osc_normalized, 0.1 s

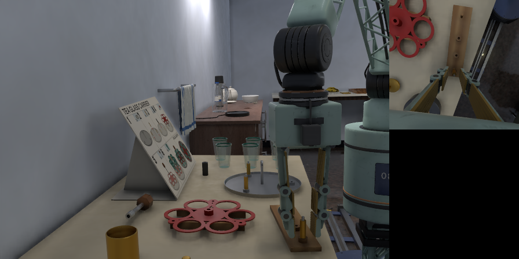R 809 -352 51, 0 0 -100, -19 98 0, 37. Camera 1535 -396 358, -96 -22 -16, -22 97 -4

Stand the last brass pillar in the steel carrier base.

[-0.001, 0.000, 0.004, 0.000, 0.000, 0.000, 1.00]
